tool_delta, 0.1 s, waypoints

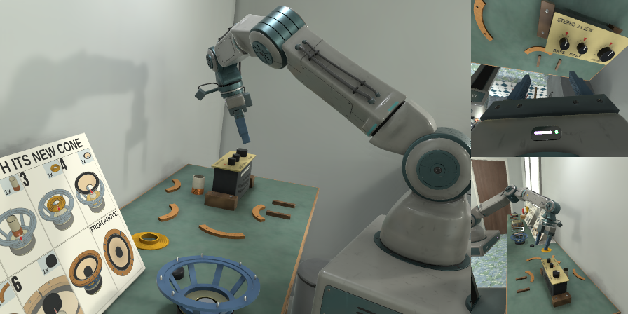R 55 265 1286, 37 93 4, -9 0 100, 80. Camera 482, 3 25 97, 99 -11 0

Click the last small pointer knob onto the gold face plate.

R487487496500501500504
